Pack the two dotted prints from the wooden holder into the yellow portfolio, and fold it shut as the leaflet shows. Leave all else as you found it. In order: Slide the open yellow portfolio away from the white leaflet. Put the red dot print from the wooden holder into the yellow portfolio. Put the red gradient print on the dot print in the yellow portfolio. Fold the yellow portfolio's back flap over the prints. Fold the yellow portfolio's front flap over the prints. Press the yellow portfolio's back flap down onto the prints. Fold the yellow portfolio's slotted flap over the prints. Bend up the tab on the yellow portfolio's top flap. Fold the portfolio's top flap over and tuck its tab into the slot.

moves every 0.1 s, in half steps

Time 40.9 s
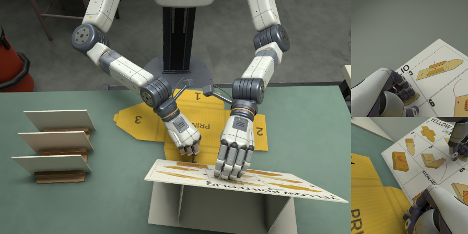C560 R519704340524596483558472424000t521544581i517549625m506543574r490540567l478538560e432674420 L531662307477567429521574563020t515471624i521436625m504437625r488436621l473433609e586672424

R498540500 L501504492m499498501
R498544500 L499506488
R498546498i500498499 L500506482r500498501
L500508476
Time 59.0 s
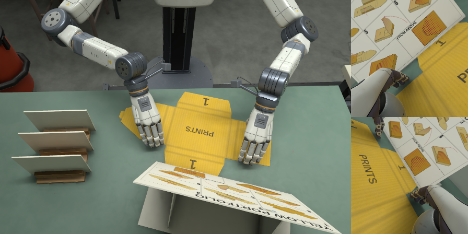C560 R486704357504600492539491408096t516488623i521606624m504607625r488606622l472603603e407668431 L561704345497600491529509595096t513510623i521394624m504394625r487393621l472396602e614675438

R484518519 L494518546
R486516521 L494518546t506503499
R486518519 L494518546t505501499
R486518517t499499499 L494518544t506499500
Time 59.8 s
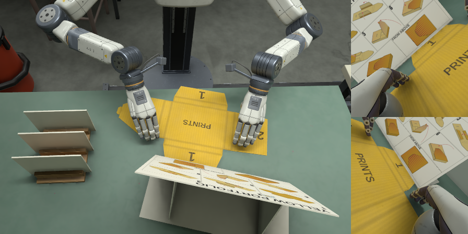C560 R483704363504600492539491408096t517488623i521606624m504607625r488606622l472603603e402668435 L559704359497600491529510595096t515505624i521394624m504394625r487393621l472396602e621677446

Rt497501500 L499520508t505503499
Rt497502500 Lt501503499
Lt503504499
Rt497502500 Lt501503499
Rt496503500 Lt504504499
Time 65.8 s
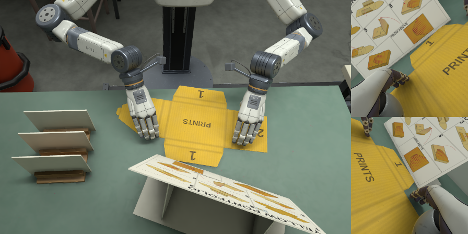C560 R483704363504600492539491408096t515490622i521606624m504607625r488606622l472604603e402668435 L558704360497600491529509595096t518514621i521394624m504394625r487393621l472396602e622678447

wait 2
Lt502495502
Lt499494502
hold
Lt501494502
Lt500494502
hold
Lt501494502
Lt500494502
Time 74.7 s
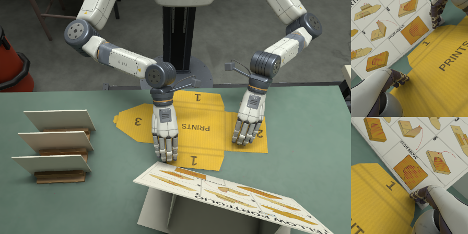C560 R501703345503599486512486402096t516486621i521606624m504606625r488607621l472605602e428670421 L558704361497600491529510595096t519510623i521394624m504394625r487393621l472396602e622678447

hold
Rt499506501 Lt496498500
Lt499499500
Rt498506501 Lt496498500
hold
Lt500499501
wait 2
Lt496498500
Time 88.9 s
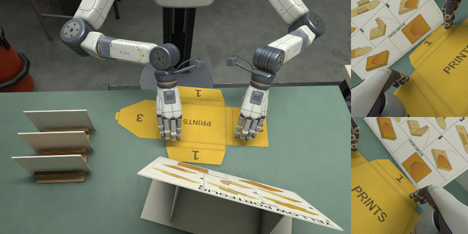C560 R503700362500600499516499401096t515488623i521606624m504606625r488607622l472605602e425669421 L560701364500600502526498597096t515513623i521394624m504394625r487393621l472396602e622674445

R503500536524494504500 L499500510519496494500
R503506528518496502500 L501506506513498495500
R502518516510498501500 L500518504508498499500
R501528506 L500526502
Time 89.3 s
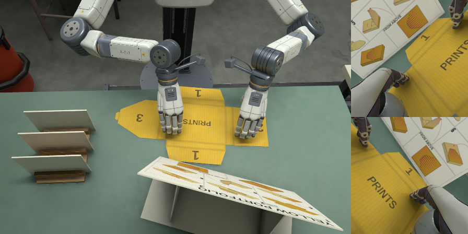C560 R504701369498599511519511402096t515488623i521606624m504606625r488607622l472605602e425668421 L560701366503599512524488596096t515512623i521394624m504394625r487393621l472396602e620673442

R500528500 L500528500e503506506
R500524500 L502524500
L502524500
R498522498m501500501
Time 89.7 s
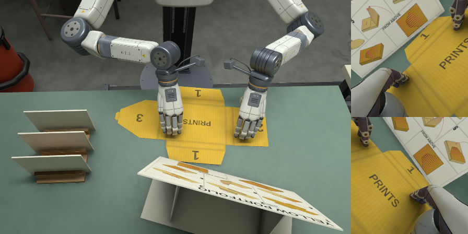C560 R504703369498600509519509402096t515488623i521606624m503607624r488607622l472605602e425669422 L560703366503600510523490597096t515512623i521394624m504394625r487393621l472396602e620674443

hold
hold
R500520498
hold
R500520500 L502522502m500500502
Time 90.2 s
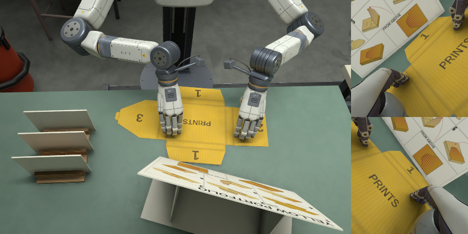C560 R504703369499600508519508402096t515488623i521606624m504606625r488607622l472605602e425670422 L560703366502600509523491597096t515512623i521394624m504394624r487393621l472396602e620674443

R502520504 L501520508
R501520510m501500502 L502520516m500500502
R502520516 L504522524
R504520522m502497502 L505522531m501505502
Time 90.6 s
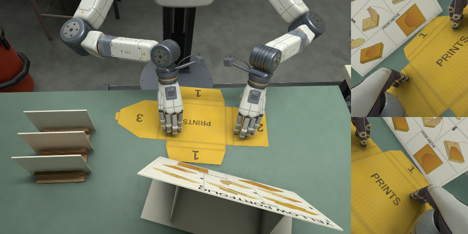C560 R504703371499600508518508402096t515488623i521606624m502613624r488607622l472605602e424670422 L560704370502600508523491597096t515512623i521394624m502383623r487393621l472396602e622674445

R506520527m503494502 L505520535m502510503
R505518529m503490503 L505518537m502516504
R505518531m504486504 L507518537m502519504
R506516527m503483504 L505516533m502521504
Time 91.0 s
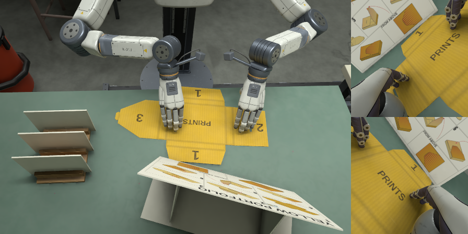C560 R505704376499600507518508402096t515488623i521606624m504617623r488607622l472605602e423671423 L561704376502600508523492597096t515512623i521394624m504384623r487393621l472396602e625675449

R504516522m503481504 L505518529m502522504
R503516514m502479504 L504518520m501522504
R501518512m502479504 L502518516m501521503
R501518508m501479503 Lm500520503
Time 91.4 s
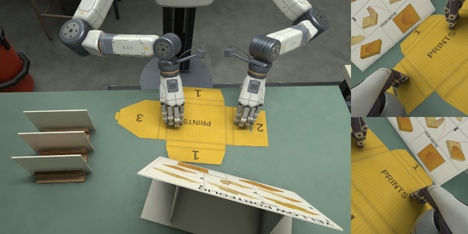C560 R505704378499600507519507402096t515488623i521606624m505611624r488607622l472605602e423671423 L561703379502600508524492597096t515512623i521394624m505393624r487393621l472396602e627675451

Rm501479503 Lm500518503
Rm500480503
hold
Rm499490502 Lm499506502
Rm499492502 Lm499504502
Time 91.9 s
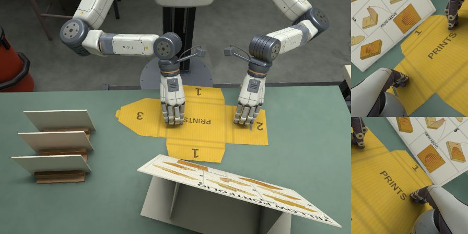C560 R505703378499600507519508402096t515488623i521606624m506600626r488607622l472605602e423671423 L561703379502600508524491597096t515512623i521394624m505402626r487393621l472396602e627675451

Rm499493502 L504522502m499502502
Rm499494502 Lm499501502
Rm498495502 Lm499499501
Rm498496502 Lm499498501
Rm498497502 Lm499496501
Rm498498502 Lm499495501
Rm498499502 Lm499494501
Rm498500501 L504522498508500499500m498493500
Rm498500501 Lm498492500
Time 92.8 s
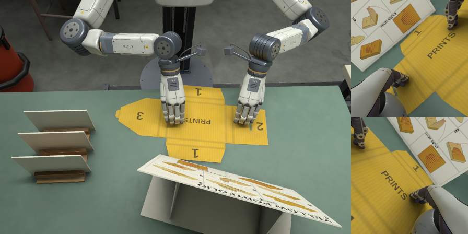C560 R506703379499600508520508402096t515488623i521606624m504602626r488607622l472605602e423671423 L561703380502600508524491597096t515512623i521394624m504400626r487393621l472396602e627675451

Rm498501501 Lm498491500
Rm498502501 Lm498490500
Lm498489499
Rm499503501 Lm498488499
Rm499504500 Lm498487499
L503522494m498486499
Rm498505500 Lm498486498
Lm498485498
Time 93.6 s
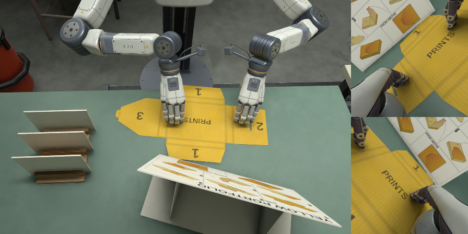C560 R505703379499600508520508402096t515488623i521606624m504604626r488607622l472605602e423671423 L561703380502600508524491597096t515512623i521394624m504396626r487393621l472396602e627675451

Rm498505500
Rm499506500 Lm499488498
hold
Rm499507500 Lm500492499
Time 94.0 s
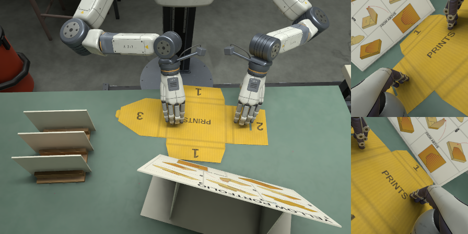C560 R505703379499600508520508402096t515488623i521606624m504604625r488607622l472605602e423671423 L561703380502600508524491597096t515512623i521394624m503389624r487393621l472396602e627675451

Lm500495500
Rm499508500 Lm500498500
Lm500500501
Rm498509499 Lm500501501
Lm500503501
Rm498510499 Lm501504501
Lm501505502
Lm501506502
Rm499511499 Lm501507502
Lm500508503
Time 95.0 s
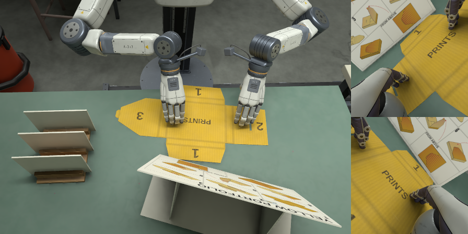C560 R505703379499600508519508402096t515488623i521606624m504604625r488607622l472605602e423671423 L561703380502600508524491597096t515512623i521394624m504388624r487393621l472396602e627675451

Rm499512499 Lm500509503
R497518494 Lm500510503
R497508494 Lm501511503
R499496490t500510501i500493501m500495500r500491500l500494503 Lm501512503
R500484480504504500500i500488501m500485500r500488500l500491505 Lm501513503
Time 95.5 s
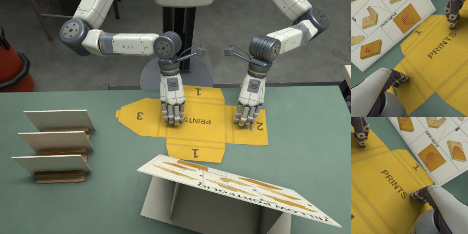C560 R505703379498600510519510402096t515491624i521603625m504610625r488605622l472603603e423671423 L561703379502600508524492597096t515512623i521394624m504390624r487393621l472396602e627675451

R503476468498508500500t500508501i500489500m500484500r500488500
R503482452490514501500t500506500i500494499m500489500r500495500l501494503e519482486 Lm501512503
R504492434484520500500t500511501i500502500m500500501r500498500l501498501e523486486
R504496416478526500500t500502500i500502500m500499500r500499500e529492487 Lm500513503
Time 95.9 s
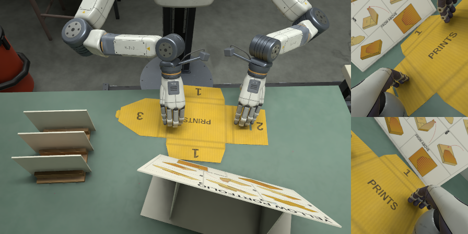C560 R506699369499600504510504401076t515502624i521593626m504594626r488594622l472594607e427668420 L561703379502600508524492597096t515512623i521394624m504391625r487393621l472396602e627675451

R505498410476528500500t500506501i500496500m500497500r500498500l500499500e533496487 Lm500514502
R505498410474528500500t500513500i500490500m500494499
R506500418476524500500t500498500i500501500m500499500l500501500 Lm500514502
R502510434482518500500i500503500m500501500l500500501
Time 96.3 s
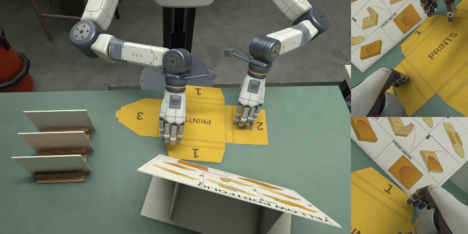C560 R506699352498599488492488401063t515511625i521588626m504590625r488592622l472594607e434668418 L561703379502600508524492597096t515512623i521394624m504392625r487393621l472396602e627675451

R501520452488512499500m500501500 Lm501514503
R499530470494506499500
R500534484 Lm501514503
R501536494 Lm500515503
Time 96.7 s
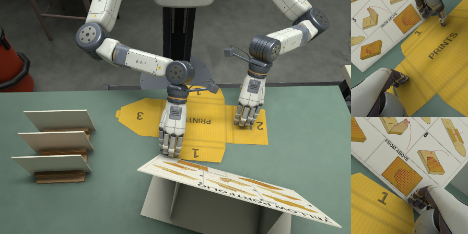C560 R506702344498599483487483402075t515502625i521592626m504591625r488592622l473591608e438669417 L561703379502600508524492597096t515512623i521394624m504392625r487393621l472396602e627675451

R500542498
R500550500t501501500
R498558498
Rt502501500
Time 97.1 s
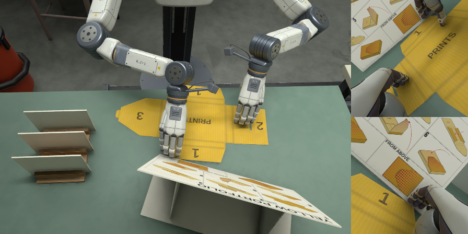C560 R507703345500599484487484402074t513502624i521592626m504591625r488592622l473591608e438670418 L561703380502600508524492597096t515512623i521394624m504396626r487393621l472396602e627675451

Rt503500500 Lm501511501
R496556498t504500501 Lm501510501
Lm501509501
R501508492502500500500
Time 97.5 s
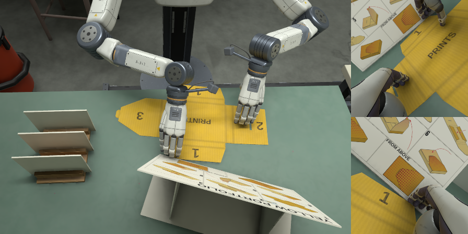C560 R507703345500599485487486402073t513503624i521592626m504591625r488592622l473591608e438670417 L561703380502600508524492597096t515512623i521394624m504397626r487393621l472396602e627675451

Rt505499501 Lm501508502
Rt504498501 Lm500507502
Rt500499500 Lm500503502
Rt499500500 Lm500502502
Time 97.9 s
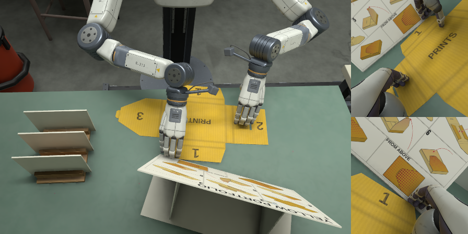C560 R507703344500599487487487402073t517503625i521592626m504591625r488592622l473591608e439670417 L561703379502600508524492597096t515512623i521394624m504398626r487393621l472396602e627675451

Lm500502501
R500504496500500500500 Lm500501501
Rt499499500 Lm500500501
Rt498499500
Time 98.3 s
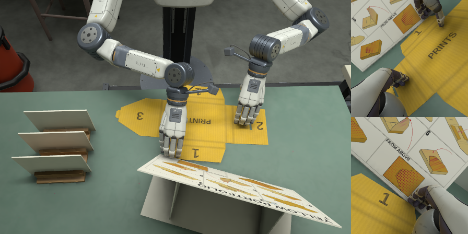C560 R507703344500599487487487402074t516502625i521592626m504591625r488592622l473591608e439670417 L561703379502600508524491597096t515512623i521394624m504398625r487393621l472396602e627675451

Lm500499502
Lm500498501
R500516498498500502500t499499499i500501499m500502500r500501500l499503499 Lm500497501
R496540500494502503500 Lm500496501
R496554504493502505500t500499500i500501500
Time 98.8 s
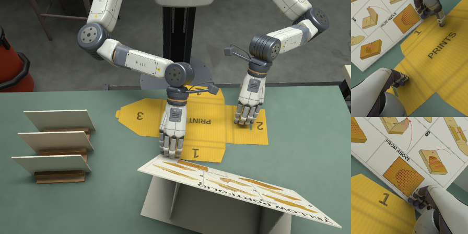C560 R507703344500599484486485402076t514501624i521592625m504593625r488593622l472594608e439670418 L561703380502600508524491597096t515512623i521394624m504396626r487393621l472396602e627675451

Lm500496501
R496556498t499496501i500502500m500502500r500502500l500502499
R495556493497500506500t499493501
Rt499492500m500501500 Lm500498500
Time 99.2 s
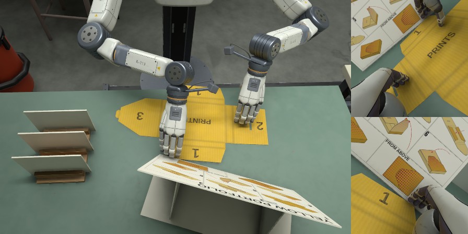C560 R507703345500599485486485402075t515504625i521594625m504594625r488594622l472594607e439671418 L561703380502600508524491597096t515512623i521394624m504394626r487393621l472396602e627675451

hold
Rt499491499 Lm500497500
Rt499491499
Rt499488499i500501500m500501500r500502500l500503499 Lm500497500
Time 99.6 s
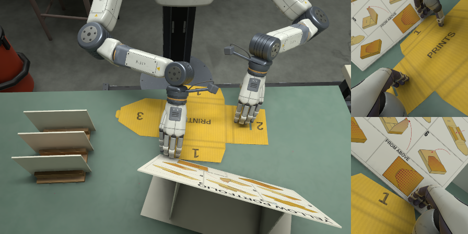C560 R507703345500599485486485402076t516503625i521595625m504594625r488595622l472594607e439671418 L561703380502600508524491597096t515512623i521394624m504394625r487393621l472396602e627675451

R496556496
Rt498486498
Rm500501500
Rt498486497
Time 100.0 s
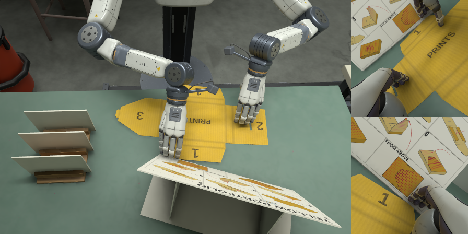C560 R506703344500599485486485402079t516501625i521595625m504595625r488596622l472597606e439670418 L561703380502600508524491597096t515512623i521394624m504394625r487393621l472396602e627675451

Rt498486497 Lm500497500
Rt498485496
Rt498485496 Lm500497501
Rt498483496i500502500m500503500r500503500l500501499
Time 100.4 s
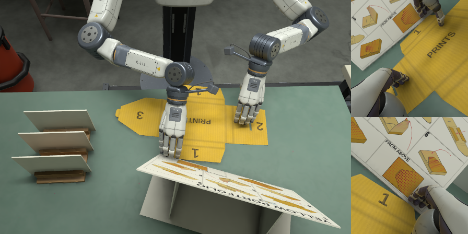C560 R507703344500599485486485402080t515500624i521595625m504595625r488596622l472597606e439671418 L561703380502600508524491597096t515512623i521394624m504393625r487393621l472396602e627675451

Rt498482496
Rm500504500
R496558498t499481496r500504500l500499501
hold
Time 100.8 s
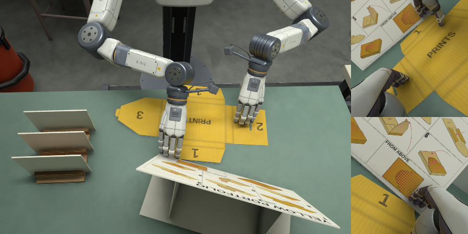C560 R507702344500599484486484402081t514500625i521597625m504595625r488596622l472597606e439671418 L561703380502600508524491597096t515512623i521394624m504393625r487393621l472396602e627675451

Rm501504500l500500501
Rm501505500r499505499l500501499
Rt500480494r499506499
Rt500478493i499503500m500507500r499508499l500503498 Lm500499501
